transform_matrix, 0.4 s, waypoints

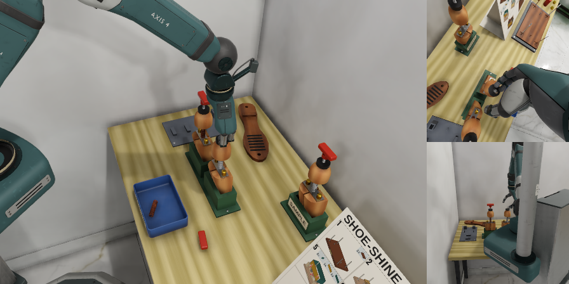R 475 -350 1056, 52 32 -79, -63 -48 -61, 48, tips 15 15 125, 21 78 125, 4 78 125. Base. Camera -188 -633 1687, 65 31 -69, 46 -89 4
matrix: 0.576 -0.628 0.524 0.475 -0.816 -0.484 0.317 -0.350 0.054 -0.610 -0.791 1.056; gripper: 0.048; thumb: 0.015 0.015 0.125; index: 0.021 0.078 0.125; middle: 0.004 0.078 0.125
base: 0.000 0.000 0.000

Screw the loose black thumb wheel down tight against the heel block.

matrix: 0.963 -0.026 0.269 0.472 -0.143 -0.894 0.425 -0.351 0.229 -0.448 -0.864 1.052
